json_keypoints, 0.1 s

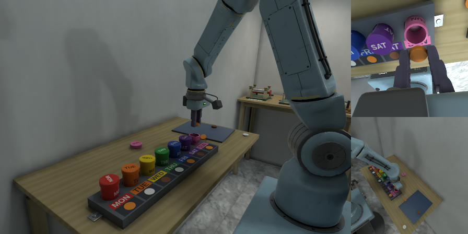R 431 -62 106, 0 -1 -100, 0 -100 1, 24. Base. Camera 73 586 343, 54 -79 -28, -82 -57 3
{"arm": {"points": [431.1, -60.9, 226.2, 431.4, -39.9, 106.1, 431.5, -83.5, 106.3]}, "base": [0.0, 0.0, 0.000]}

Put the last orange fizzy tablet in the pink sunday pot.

{"arm": {"points": [434.9, -59.1, 224.8, 435.5, -38.9, 104.7, 435.6, -80.0, 104.8]}}
